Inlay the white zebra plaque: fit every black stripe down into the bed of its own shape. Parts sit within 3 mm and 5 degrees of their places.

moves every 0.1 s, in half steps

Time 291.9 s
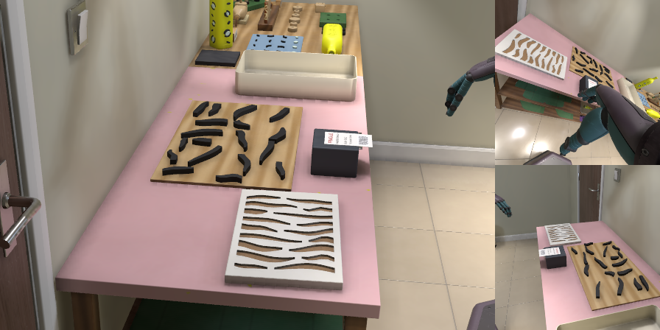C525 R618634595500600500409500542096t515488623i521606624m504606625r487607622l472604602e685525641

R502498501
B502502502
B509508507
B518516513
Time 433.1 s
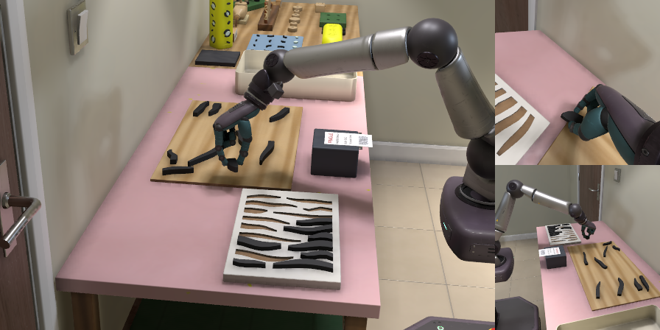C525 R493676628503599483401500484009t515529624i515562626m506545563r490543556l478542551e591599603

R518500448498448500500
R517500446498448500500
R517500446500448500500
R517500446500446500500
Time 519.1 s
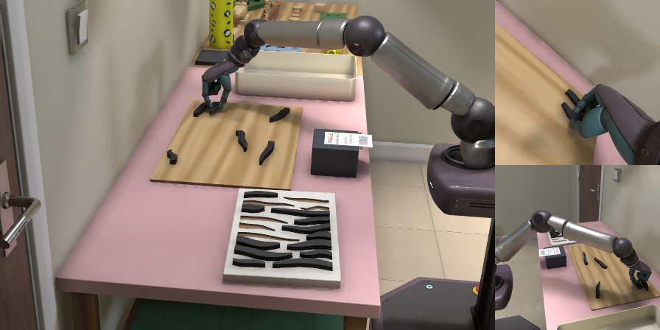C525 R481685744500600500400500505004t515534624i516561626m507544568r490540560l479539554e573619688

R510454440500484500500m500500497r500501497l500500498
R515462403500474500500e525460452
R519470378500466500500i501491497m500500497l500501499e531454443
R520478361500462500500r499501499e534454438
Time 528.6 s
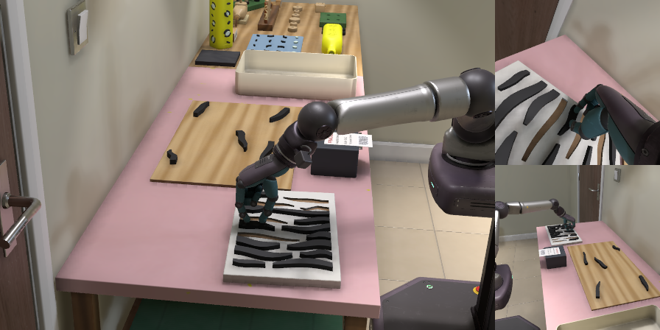C525 R505684577499600499400499505007t514531624i515563625m506543575r490540566l479539560e617625605

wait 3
R503514503t501500500m500500499r500500499l500500499
R501496506t501499500
R493476522t501498500i500502500
R480456544501498498500t501497501i500503501
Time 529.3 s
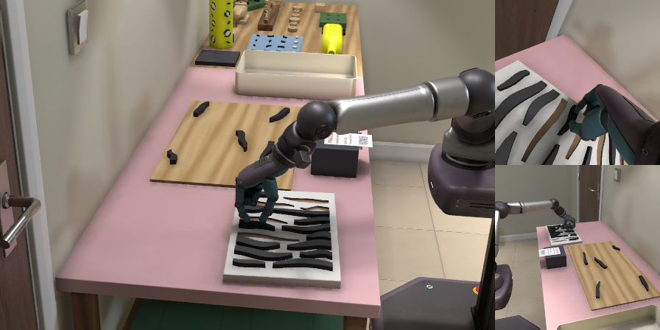C525 R505684577500600500400500505008t515530624i515563625m506543574r490540565l478539559e617625605

R461448576500496500500r500500501
R447456602500494500500
R439472619500494500500
R433482626500494500500e443474554
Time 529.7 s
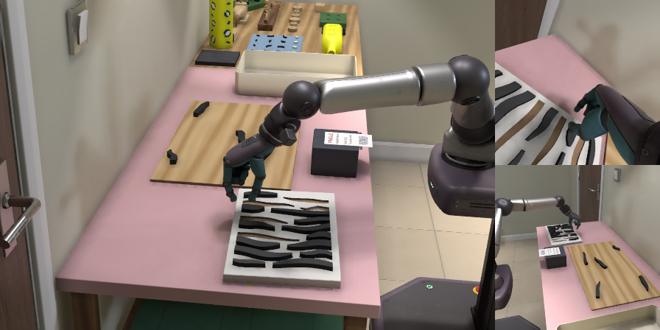C525 R497677590501600500400501503011t515528625i515565626m506543574r490540566l478539559e611619611

R432488631500494500500e440480555
R432490631500492500500e436486557
R432494633
R430496631499492502500
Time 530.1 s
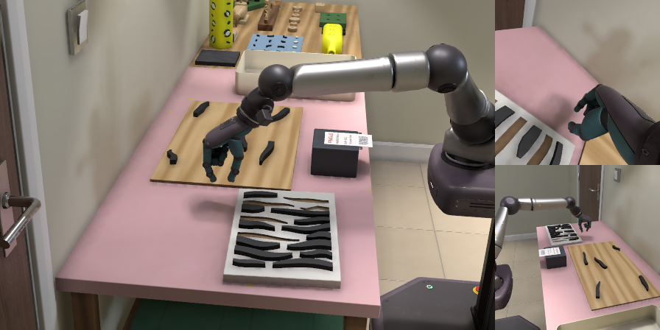C525 R486676610501600500400501499011t515528625i515565626m506543574r490540566l478539559e601617620

R431498633
R431500633500494502500
R431504633500494500500
R432506631500492500500
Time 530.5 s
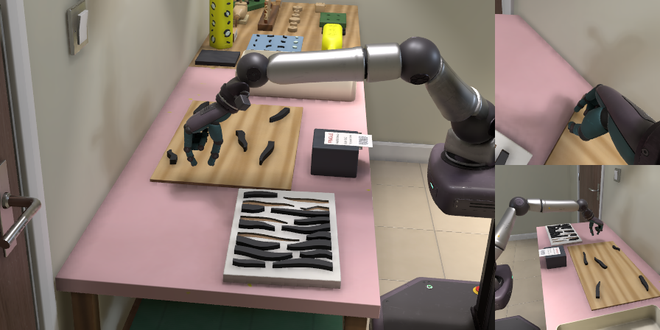C525 R475676630500600500400500496011t515528625i515565626m506543574r490540566l478539559e590616631

R432510631e423530579
R432512631499494502500e426536581
R438516621500494502500
R445520609
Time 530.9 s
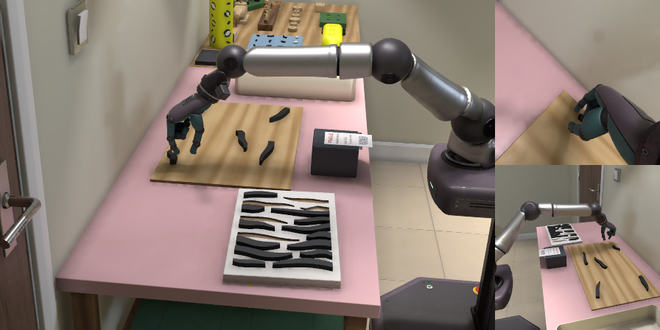C525 R464678649501600500400501492011t515528625i515565626m506543574r490540566l478539559e578621643

R457524583500496500500
R472526559
R484518535498498500500
hold
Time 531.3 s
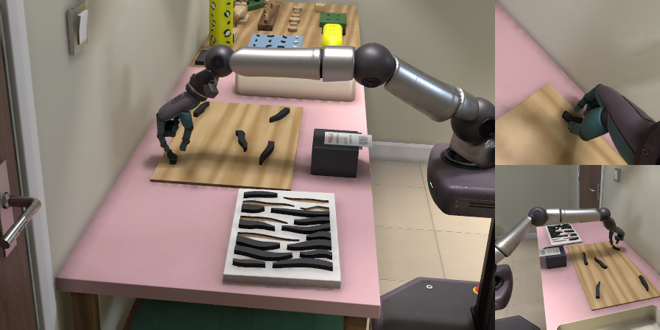C525 R458682660501600500400501491011t515528625i515565626m506543574r490540566l478539559e572626652

hold
R501500504
hold
hold
hold
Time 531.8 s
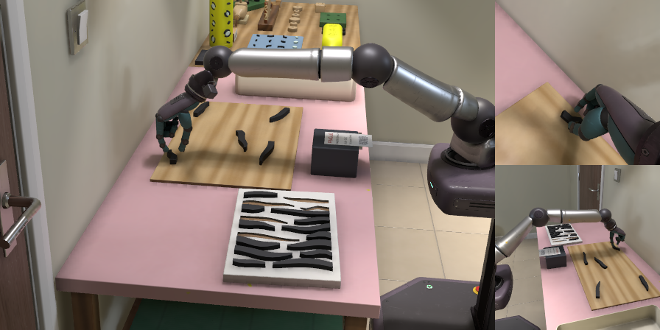C525 R457682661501600500400500490011t515528625i515565626m506543574r490540566l478539559e571626652

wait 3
R504506501
R505514503500500502500
R505520503
R504520501
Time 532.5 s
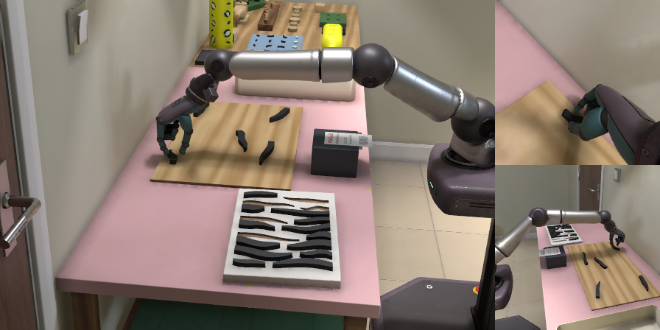C525 R457685661500600500400500490011t515528625i515565626m506543574r490540566l478539559e572626652

R502516501
R502514501t500507500i500493500
hold
R502504501t500506500i501493500m500500501
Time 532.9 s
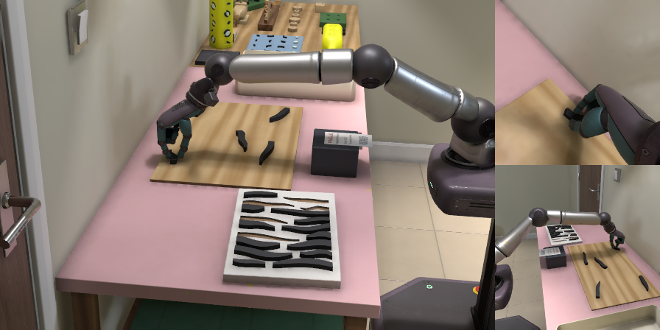C525 R457687661500600500400500490004t515533625i515560626m506543574r490540566l478539559e572626651

Rt500501499i501496499
Rt500505498i501493498m500500499r500500499
R502500500t501510497i502490496m500500497r500500497l501500497
Ri501491497
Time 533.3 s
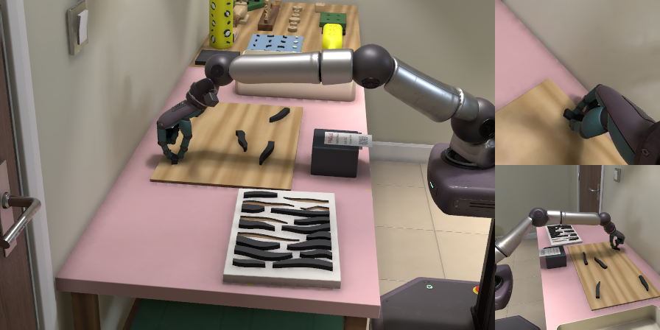C525 R458687661500600500400500490003t515533624i516558625m506543572r490540564l479539558e572626651

Rm500500497r500500497
Rm500500497r500500497l501500498
R502496501m500500497r500500497l500500498
R502482501
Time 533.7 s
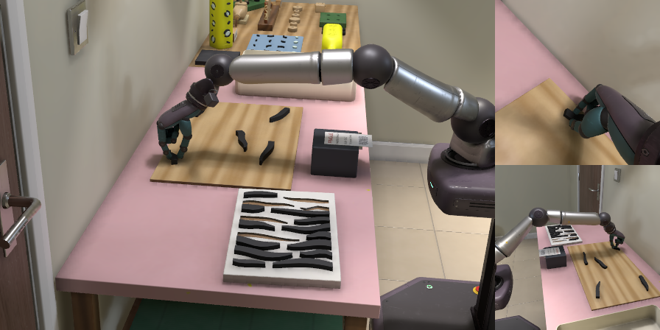C525 R458687661500600500400500490003t515533624i516559626m506544569r491540561l479539555e572626651

R506466499500498500500m500500497r500500497l500500498
R523452486500490500500
R547448467500478500500m500500497r500501497l500501498
R575456444500466500500e557430479
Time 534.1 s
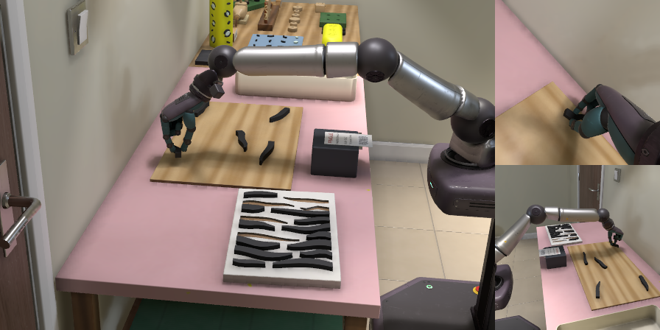C525 R461681658500600500401500484003t515533624i516559626m507544566r491540558l479540553e574623651

R593466429500456500500m500500497l500501499e569420478
R606476420500450500500r499501499l500501499e574420481
R609482417500448500500
R611486416500448500500m500501499r499501499l500501499
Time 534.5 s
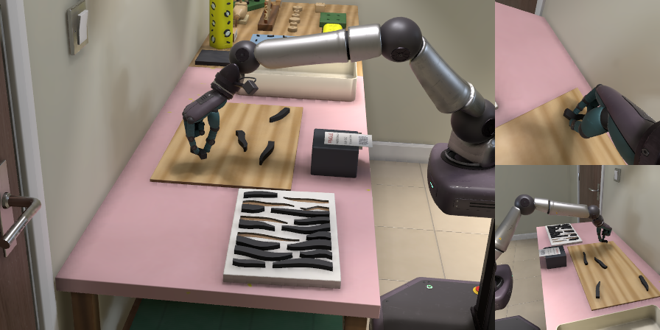C525 R477677646499600500409500460003t515533624i516559626m507544564r490541557l478541551e585610648

R613488416500448500500
R612490414500448498500
R612492414500448498500t502509497r500502499
R612496414500448498500e559458506
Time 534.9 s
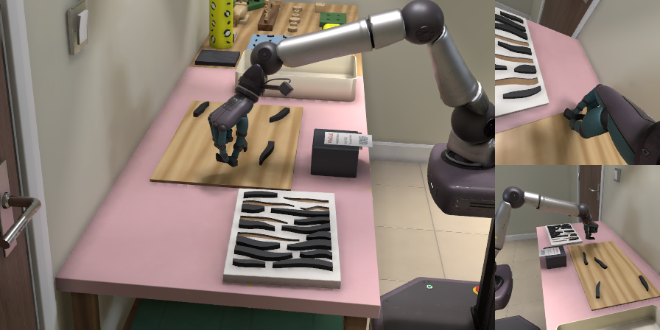C525 R494676633500600500423500436003t515533624i516559626m507545563r490543556l478542551e597600649

R611498416500448500500e557464504
R610498414500448500500
R610498414500448500500
R613500416500446498500
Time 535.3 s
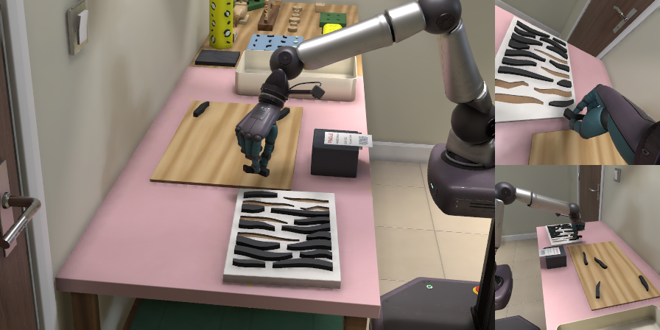C525 R511676620499600500443500418003t515533624i516559626m507545563r490543556l478542551e606594650

R613504416500446498500
R611506416500448498500
R609510417498448499500
R602512423498452500500e528490495
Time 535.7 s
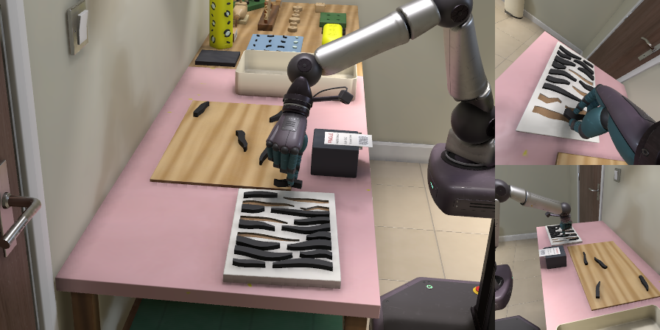C525 R528677607500600500469500405003t515533624i516559626m507545563r490543556l478542551e612591652

R592518431500456500500
R573520446500466500500
R552522462500476500500
R532516480
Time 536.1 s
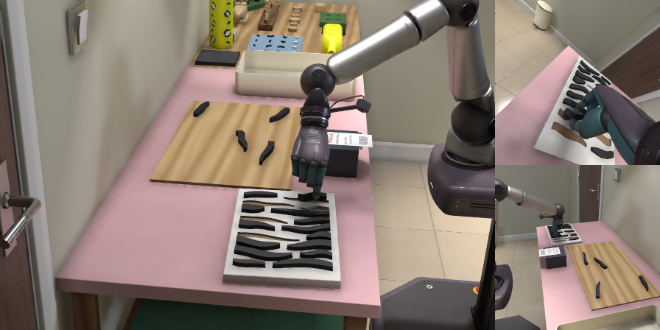C525 R539680598500600500486500401003t515533624i516559626m507545563r490543556l478542551e614590651

hold
hold
hold
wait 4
R500506502500506498500
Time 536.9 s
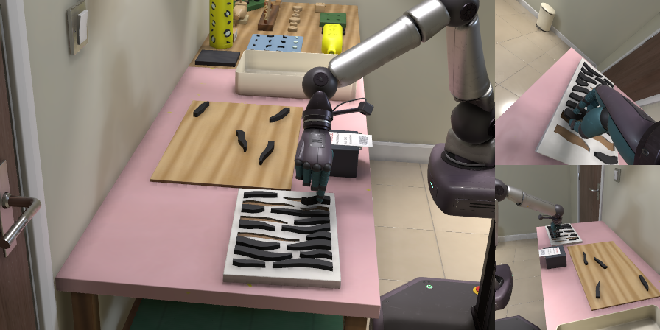C525 R540681598500600500488500401003t515533624i516559626m507545563r490543556l478542551e615590651

R499512502498512499500
R499516504
R501514504
R500512502500504500500
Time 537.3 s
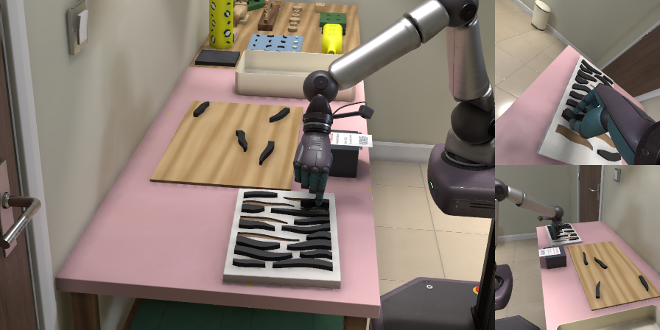C525 R540683598501600499483499401003t515533624i516559626m507545563r490543556l478542551e614590651

R502512501
R502514501
R502518501
hold
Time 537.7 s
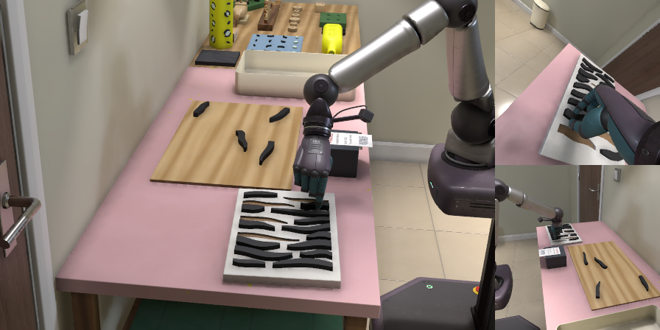C525 R540685598501600499482499402003t516533624i516558626m507545563r490543556l478542551e614591650

hold
hold
R502508501
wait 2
R503502503t500508498i501492498
R503498503t500504499i500497499
Rt500499500i500501500
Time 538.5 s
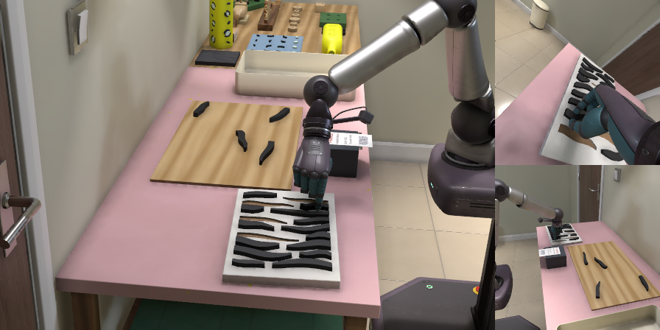C525 R539686598501600499482499402003t516533624i516559626m507545563r490543556l478542551e613591650

R503496503t500497500i500502500
R502490501t500495500i499504500
R502484501
R502476501t501499500i500502500
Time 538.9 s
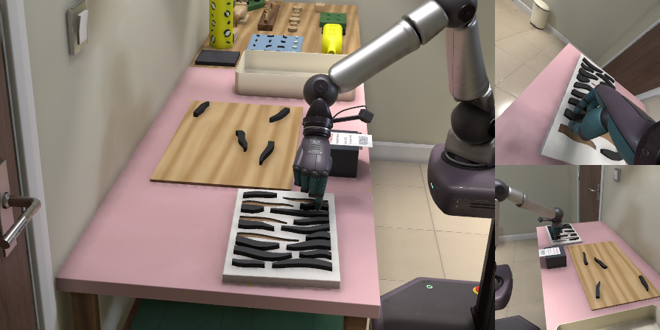C525 R540685598501600499482500402010t516529624i515563626m507545563r490543556l478542551e614591650

R502472501500502500500t500501500i500502500m500498503r500498504l500498504
R498476499500514502500m500499507l500499503
R495484497500530502500t499504500i500497500m500499511r500498510l501498508
R495494497502560501500t499501500i500496499m500500507r500499507
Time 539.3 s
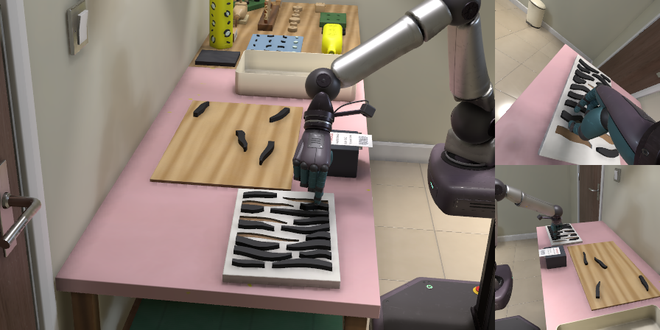C525 R539682598500600500476500403008t516530624i515564626m507543570r490541561l478540555e616589651

R498498499502588500500t499503500m499501504e564484486
R500498500500606500500t500501500i500498500l500500501
R502498501500612502500t500502500
R500498502499612502500t500501500e592510425
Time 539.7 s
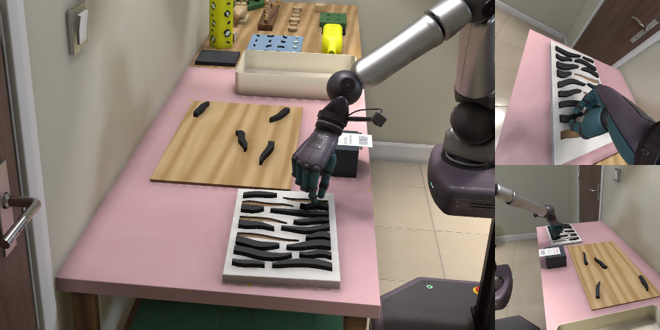C525 R539682598501600501433502426004t515532624i516560626m506544574r490541566l478539559e626587648

R500498500499610502500
R500494498499604504500
R500490498501590504500i500501500
R500492500501568504500
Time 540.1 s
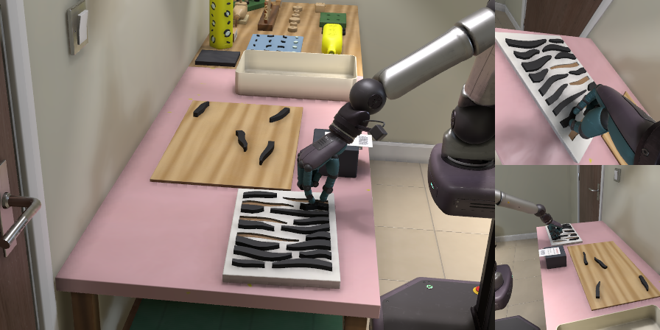C525 R539682597502600500404501472004t515533624i516560626m506544574r490541566l478539559e640593632

R502502501501542504500
R502512501
R500520502
R500524502
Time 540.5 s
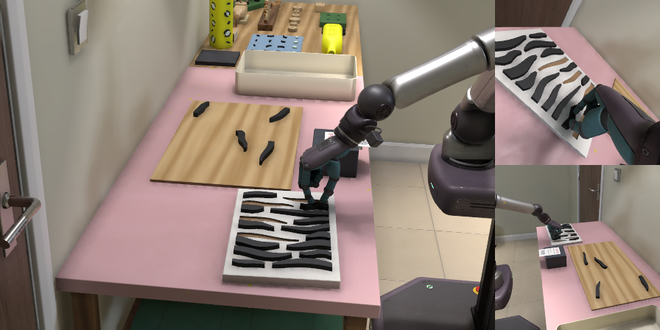C525 R539683597500600500401500490004t515533624i516560625m506544574r490541566l478539559e645598624

R502528501
R502530501
hold
hold
